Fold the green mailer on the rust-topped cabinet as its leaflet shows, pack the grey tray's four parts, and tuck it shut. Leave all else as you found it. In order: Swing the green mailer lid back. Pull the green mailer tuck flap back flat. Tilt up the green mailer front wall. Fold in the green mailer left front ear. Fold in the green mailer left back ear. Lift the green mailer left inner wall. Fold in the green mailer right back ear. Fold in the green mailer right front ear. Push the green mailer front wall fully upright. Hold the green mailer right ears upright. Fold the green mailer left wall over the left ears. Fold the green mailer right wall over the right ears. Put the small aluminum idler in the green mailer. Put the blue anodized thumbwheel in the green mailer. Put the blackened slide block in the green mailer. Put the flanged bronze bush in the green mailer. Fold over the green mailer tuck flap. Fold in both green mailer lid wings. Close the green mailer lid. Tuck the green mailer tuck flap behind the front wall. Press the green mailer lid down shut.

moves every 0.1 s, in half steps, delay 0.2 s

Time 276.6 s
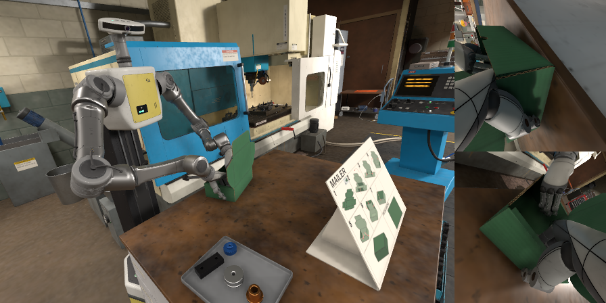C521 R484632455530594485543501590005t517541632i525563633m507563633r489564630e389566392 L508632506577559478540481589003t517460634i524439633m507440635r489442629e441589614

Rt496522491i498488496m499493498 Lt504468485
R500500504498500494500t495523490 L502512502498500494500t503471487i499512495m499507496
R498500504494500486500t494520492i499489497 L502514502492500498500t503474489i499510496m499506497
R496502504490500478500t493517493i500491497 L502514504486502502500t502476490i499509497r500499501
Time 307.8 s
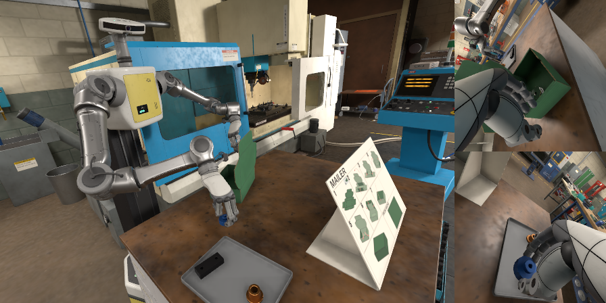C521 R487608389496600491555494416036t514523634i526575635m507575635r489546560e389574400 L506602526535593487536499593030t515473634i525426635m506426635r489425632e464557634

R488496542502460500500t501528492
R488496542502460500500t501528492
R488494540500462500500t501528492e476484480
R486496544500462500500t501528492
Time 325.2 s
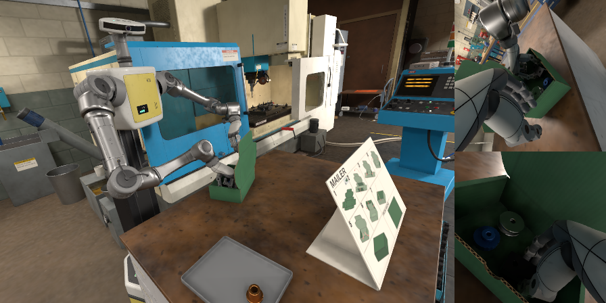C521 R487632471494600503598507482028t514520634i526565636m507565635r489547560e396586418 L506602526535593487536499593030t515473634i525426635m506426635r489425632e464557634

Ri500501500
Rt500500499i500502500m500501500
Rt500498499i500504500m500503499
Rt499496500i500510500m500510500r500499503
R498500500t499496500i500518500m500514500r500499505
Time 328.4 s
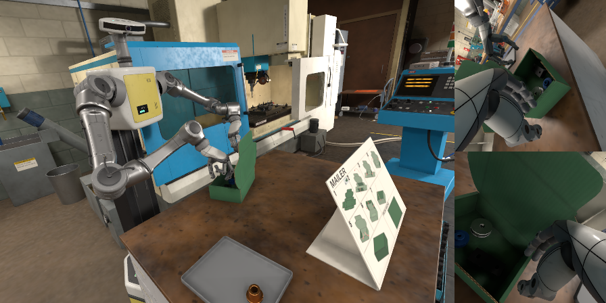C521 R480606453495600500598505482044t514521634i526581635m507581635r489543571e393577404 L506602526535593487536499593030t515473634i525426635m506426635r489425632e464557634

R481498400494500500500e446458450
R499498400494502498500e462460460
R515498398494502498500
R525500398494500498500
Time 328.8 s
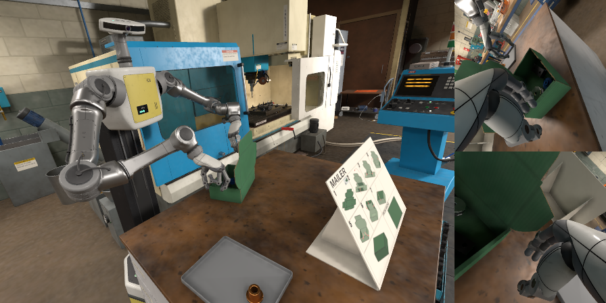C521 R476606432495600496598505482044t514521634i526581635m507581635r489543571e380569392 L506602525535593487536499593030t515473634i525426635m506426635r489425632e464557634

R527498400492500498500
R527498402
R527498402494502498500
R529498400494502498500
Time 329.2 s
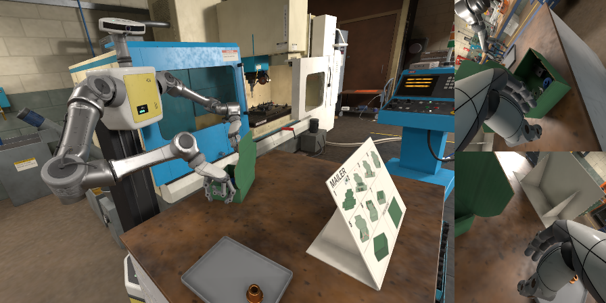C521 R482606411495600492598503481044t514521634i526581635m507581635r489543571e377561386 L506602525535593487536499593030t515473634i525426635m506426635r489425632e464557634

R533498402494500498500
R533500402494500498500
R533500402494500496500
R533500404
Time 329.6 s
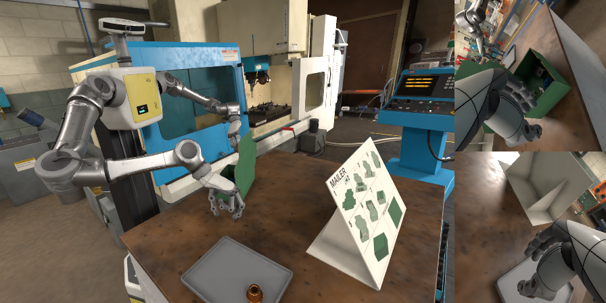C521 R488607392496599489598502481044t514521634i526581635m507581635r489543571e378555383 L506602525535593487536499593030t515473634i525426635m506426635r489425632e464557634

R533498404494500498500
R533500404494502498500e542480498
R533502404494502498500
R533500404494500498500
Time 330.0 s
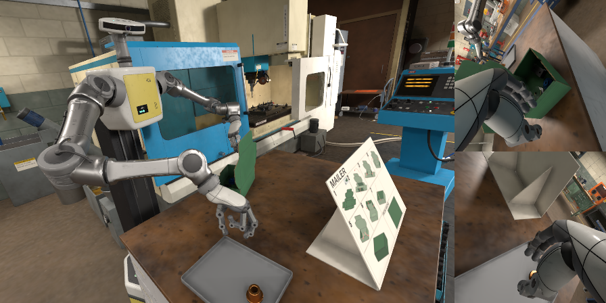C521 R496607368496599485598501481044t514521634i526581635m507581635r489543571e383550381 L506602525535593487536499593030t515473634i525426635m506426635r489425632e464557634

R531506412494500498500
R520538442
R508566476
R502552496
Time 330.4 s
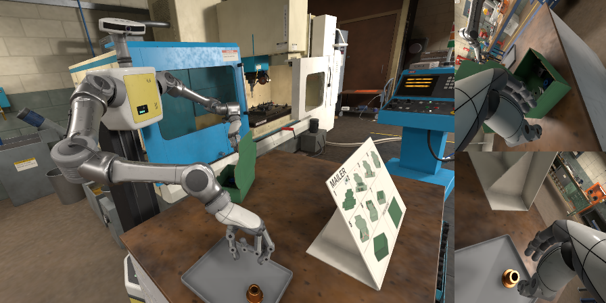C521 R503609348497598483598499480044t514521634i526581635m507581635r489543571e393546382 L506602525535593487536499593030t515473634i525426635m506426635r489425632e464557634

R498520504
hold
hold
hold
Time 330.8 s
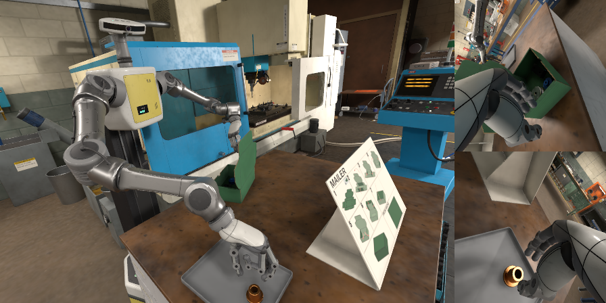C521 R503618347497598482598499480044t514521634i526581635m507581635r489543571e397550385 L506602525535593487536499593030t515473634i525426635m506426635r489425632e464557634

hold
R500500504
hold
hold
hold
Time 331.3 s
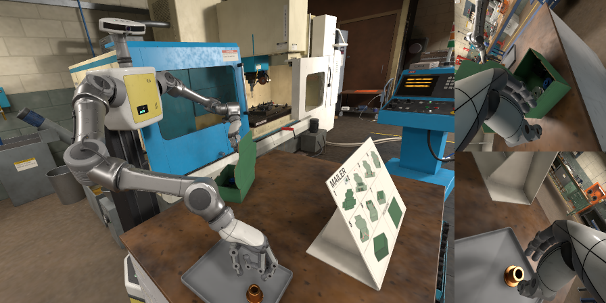C521 R504618347498598482598499480044t514521634i526581635m507581635r489543571e397551385 L506602525535593487536499593030t515473634i525426635m506426635r489425632e464557634

R496506494500510498500t500498500i500502500m500502500
R494516484498518498500
R494522480498522500500
R494522480500522500500
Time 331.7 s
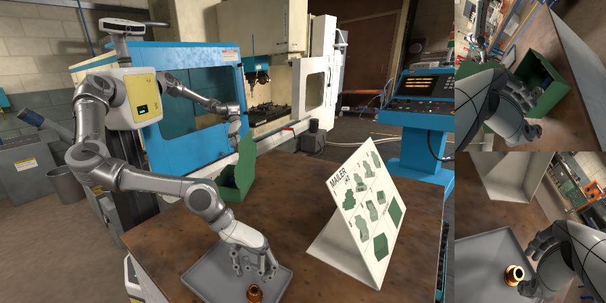C521 R503619346497598482597498476046t514520634i526582635m507582635r489543571e397551386 L506602525535593487536499593030t515473634i525426635m506426635r489425632e464557634

R496530490500516500500
R498536498
R498534502
R498526502
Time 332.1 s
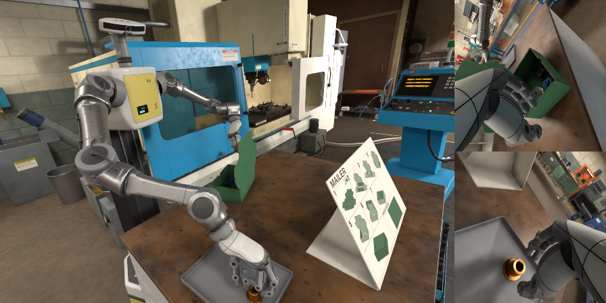C521 R503625343495598483593499464047t513519634i526583635m507583635r489543571e400555389 L506602525535593487536499593030t515473634i525426635m506426635r489425632e464557634

R498514502
hold
hold
hold
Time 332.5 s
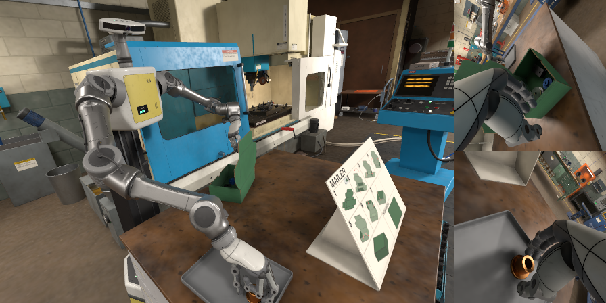C521 R503630342495598482593498464047t513519634i526583635m507583635r489543571e403558392 L506602525535593487536499593030t515473634i525426635m506426635r489425632e464557634

hold
hold
R496496500
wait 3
Rt501504500i500497500m500496500
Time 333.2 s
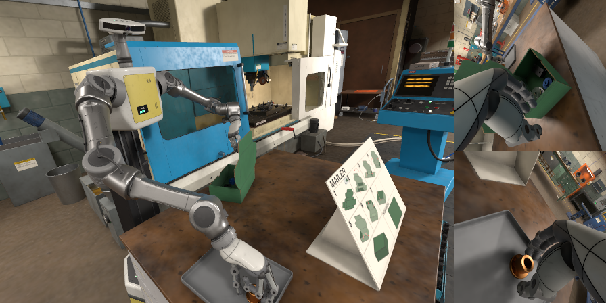C521 R503630342495598482593498464047t513519634i526583635m507583635r489543571e402558392 L506602525535593487536499593030t515473634i525426635m506426635r489425632e464557634

Rt501505500i500495500m500495500
Rt501505500i500495500m500495500
Rt501504500i500495500m500495500
Rt501504500i500495500m500495500
Rt501504500i500495500m500495500
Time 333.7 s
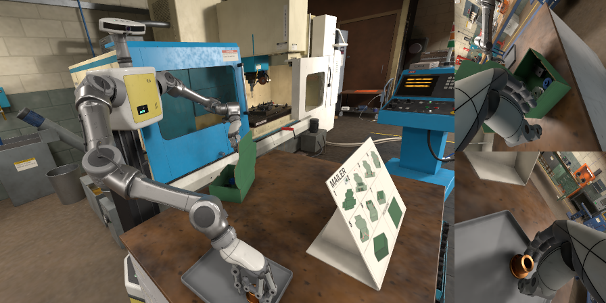C521 R503630342495598482593498464037t514524634i526578635m507577635r489543571e402558392 L506602525535593487536499593030t515473634i525426635m506426635r489425632e464557634

Rt501504500i501500500m500495500
Rt501504500i500501500m500495500
Rt501504500i500502500m500495500
Rt501504500m500494500
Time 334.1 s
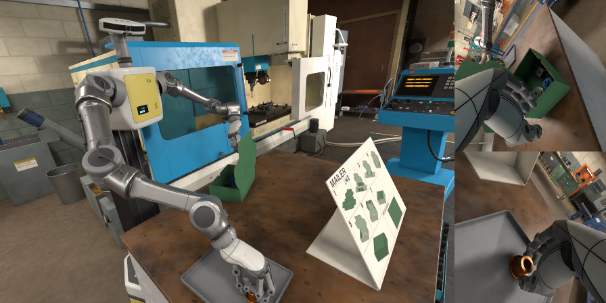C521 R503630342495598482593498464028t515528634i526574635m507571636r489543571e402558392 L506602525535593487536499593030t515473634i525426635m506426635r489425632e464557634

Rt501504500m500494500
Rt500499500m500494500
Rt500504499i499497500m500498499
Rt501511497i499494499m500496497r500500497
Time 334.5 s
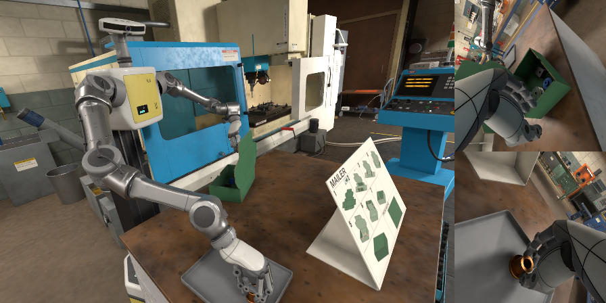C521 R503630342495598482593498464021t516532634i526576635m507564636r489543571e402558392 L506602525535593487536499593030t515473634i525426635m506426635r489425632e464557634

Rt501513497i499494499m500496497
Rt501511497i500493498m500496498r500500497
Rt500509497i499492498r500500497
Rt500511496i499490497m500497499r500500497
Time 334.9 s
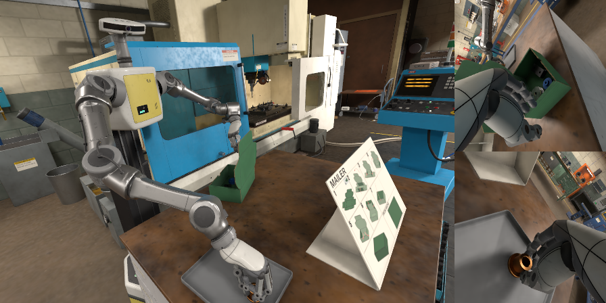C521 R503630342495598482593498464015t516536633i525574635m507560634r489543569e402558392 L506602525535593487536499593030t515473634i525426635m506426635r489425632e464557634

Rt500511497m500498500r500500497
Rt500511497i499490498r500501497
Rt500512497i498489498r500501497
R498492502t500512497r500501497
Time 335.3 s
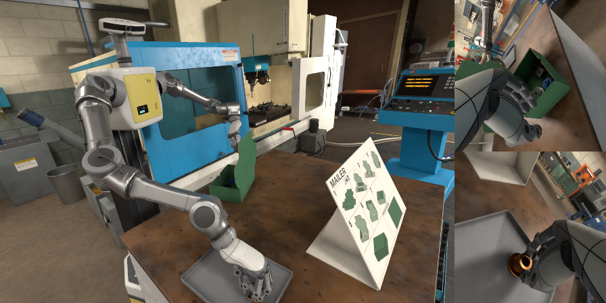C521 R503630342495598482593498464012t516537633i526574635m507557633r489543565e402558392 L506602525535593487536499593030t515473634i525426635m506426635r489425632e464557634

R498486502t500513496i498488497r500501498
R498478502t500513496i499487497m500498500r500501498
R496468502t500513496m499497499r500502499
R496454502t500513496m499497499
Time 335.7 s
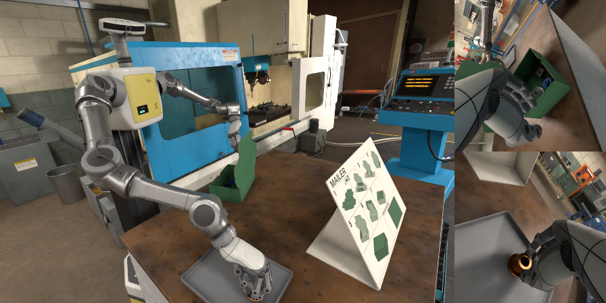C521 R503629342495598482593498464012t516538634i526574636m507557633r489545561e402557392 L506602525535593487536499593030t515473634i525426635m506426635r489425632e464557634

R498442504t500516495i498486496m500497498
R498446504t501518493i497484495m500496498
R498470504t501521492i497483495m500496498
Rt501523491i497481494m500496498
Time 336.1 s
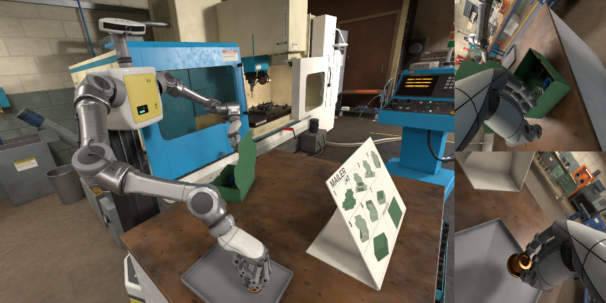C521 R503619342495598482593498464009t517538634i527574636m506553631r489547560e399554389 L506602525535593487536499593030t515473634i525426635m506426635r489425632e464557634

Rt501519492i498488497
Rt500514494m499495498
Rt498488505i501507503m500505505r500497511
Rt498491505i501503502m500503504
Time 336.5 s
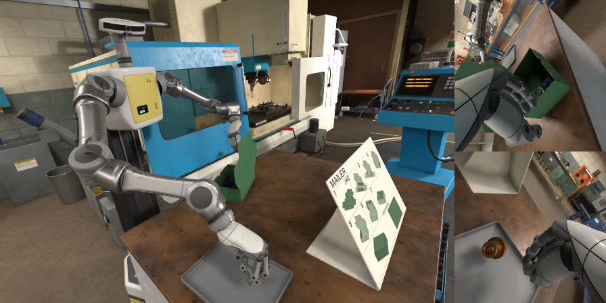C521 R502618342495598482593498464000t519551630i524561633m507552631r489547560e398553387 L506602525535593487536499593030t515473634i525426635m506426635r489425632e464557634

Rt499494504i501500501m501503503
Rt500501501i501496500
R498494504i500496500
R488470530500492498500i500496500e476486484
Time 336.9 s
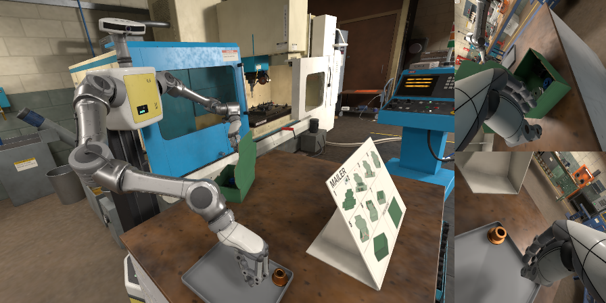C521 R502618342495598482593498464000t517544635i525564635m507554635r489544571e398553387 L506602525535593487536499593030t515473634i525426635m506426635r489425632e464557634

R482452550500486498500t500501500i500496500
R484466538500490500500i500495500
Ri500495500
Rt501509497i499497499m499496498r500500499
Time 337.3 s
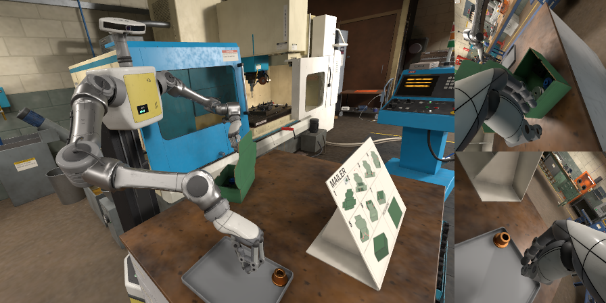C521 R501613347497598482595497468000t518545634i526559635m507555635r489544571e393551384 L506602525535593487536499593030t515473634i525426635m506426635r489425632e464557634

R500500502500500500500t502517494i498494497m499492496r500500497
R498498502t501508497i499498498m500497498r500500497
Rt500503499i500499499m500499499r500500497
R506496504502502498500t500501500i500501500m500501500
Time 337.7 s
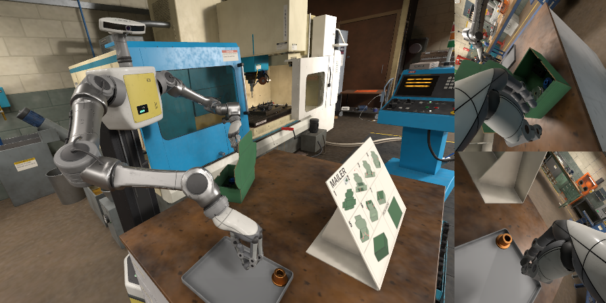C521 R501612349497598482595498470000t518548634i525557635m506553635r489544569e392551384 L506602525535593487536499593030t515473634i525426635m506426635r489425632e464557634

R526498508504506492500t498491501i501509501m500511501r500500501
R542500512506510488500t496479501i501514501m500521502r500500503
R548502512506512486500t496474500i500521500m500523500r500500504
R548502512506512486500m500517499
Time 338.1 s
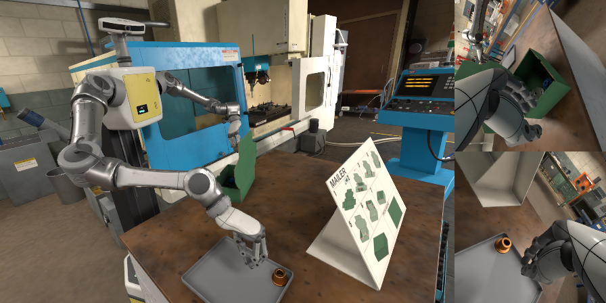C521 R504612350500599484594495467003t517543635i526563636m507561635r489544568e394551385 L505602525535593487536499593030t515473634i525426635m506426635r489425632e464557634

R546502512506512484500
R544500512506514484500
R544500512506514486500
R540508512506510488500
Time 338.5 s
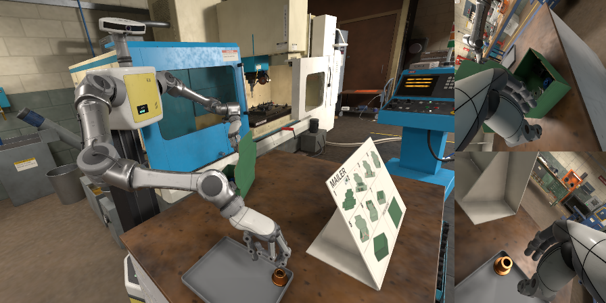C521 R515613352508599489590488458045t514520634i526581635m507582635r489544572e401555390 L506602525535593487536499593030t515473634i525426635m506426635r489425632e464557634

R524526508502506492500
R508532504
R500518502
R496502500500500498500
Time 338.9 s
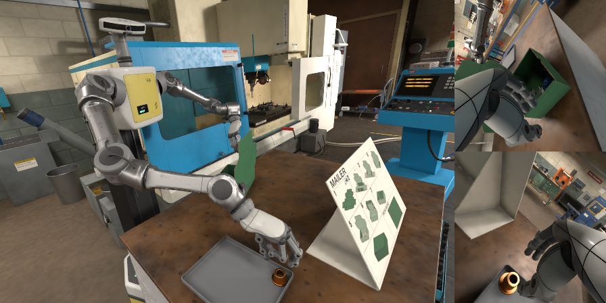C521 R522616354514599492586484452046t513520634i526582635m507582635r489544572e409558396 L506602525535593487536499593030t515473634i525426635m506426635r489425632e464557634

hold
R498498502
hold
hold
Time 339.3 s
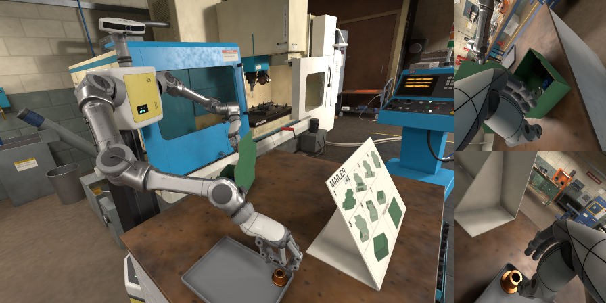C521 R522618354515599492586483452046t513520634i526582635m507582635r489544572e409559398 L506602525535593487536499593030t515473634i525426635m506426635r489425632e464557634

R498530502
R498560502
R496560502
R496536502
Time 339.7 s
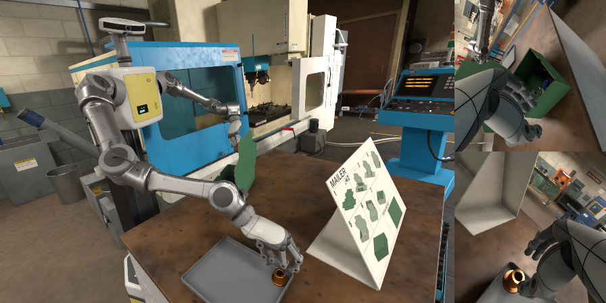C521 R522620354515599492586483452046t513520634i526582635m507582635r489544572e410560399 L506602525535593487536499593030t515473634i525426635m506426635r489425632e464557634

R488516506500502502500
R480504512502500504500
R474496514502500504500
R472496516504500506500
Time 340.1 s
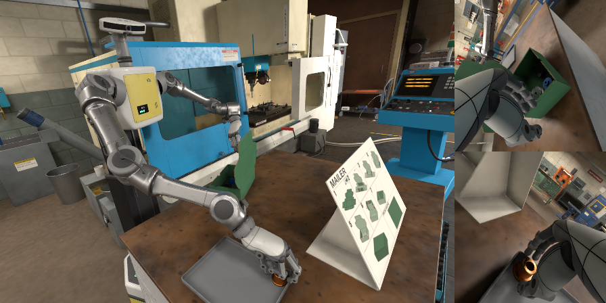C521 R522630354514599492586484452046t513520634i526582635m507582635r489544572e413563403 L506602525535593487536499593030t515473634i525426635m506426635r489425632e464557634

R472496514504500506500
R478496514502500506500
R488500510496500512500
R500500506490500520500
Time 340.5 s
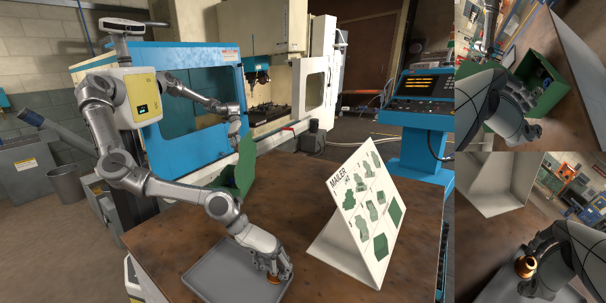C521 R516630358510599494587488451047t513520634i526582635m507583635r489544572e407564400 L506602525535593487536499593030t515473634i525426635m506426635r489425632e464557634

R508500502486502524500
R508502502484502522500
R504500502488500514500
hold
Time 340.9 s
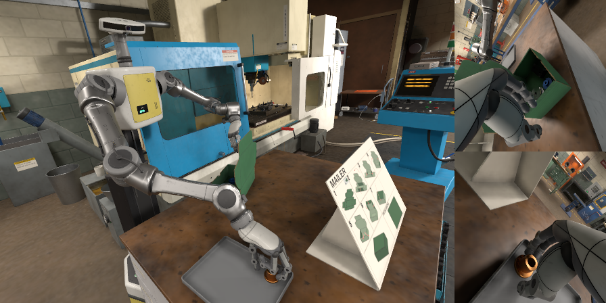C521 R516631358497599487587497451046t513520634i526582635m507582635r489544572e411563401 L506602525535593487536499593030t515473634i525426635m506426635r489425632e464557634

hold
hold
R502496498t501503500i500498500m500499501
R508494498t501506500i500495500m500496501
